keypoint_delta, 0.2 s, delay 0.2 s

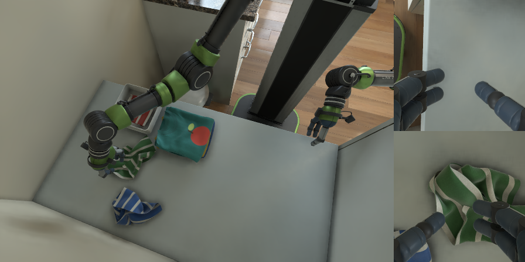R -348 762 177, -5 100 2, 42 0 91, 30, tips 0 -25 146, 12 23 146, -12 23 147. L 414 779 276, -12 91 -40, -26 -42 -87, 34, tips 0 26 145, 12 -25 147, -12 -25 147. Base. Camera 831, -5 93 37, 100 5 0

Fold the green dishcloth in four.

R472490489494499497486499509t500500500i500500500m500500500 L500500500499498496501502504t500500500i500500500m500500500 B500500500
